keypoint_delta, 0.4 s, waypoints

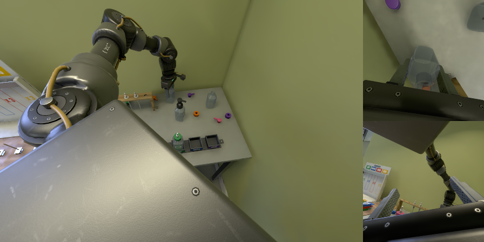R -54 444 123, -53 -50 68, 83 -47 29, 110. L -73 631 640, 0 100 0, -41 0 -91, 54. Base. Head 43 56. Camera 707, 0 83 55, 100 0 0

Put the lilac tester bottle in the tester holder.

R500500500 L533418478525500498475500501 B500500500 E500500
